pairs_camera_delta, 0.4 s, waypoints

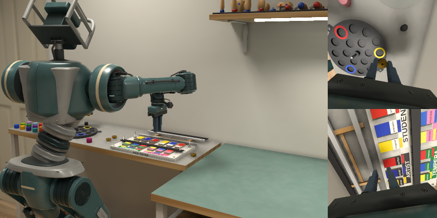R -32 100 1754, -1 98 18, -51 15 -84, 25. L -432 23 2009, 0 98 19, 70 -14 70, 25. Base. Camera 514, 1 -98 -19

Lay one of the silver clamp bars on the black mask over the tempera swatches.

R: position x=+33 y=-22 z=+122 rotation rx=+0.4 ry=+0.0 rz=+0.1 | L: position x=+0 y=+0 z=+0 rotation rx=+0.0 ry=+0.0 rz=+0.0 grip=-25 | base forward=+0 left=+0 turn_left=+0.0
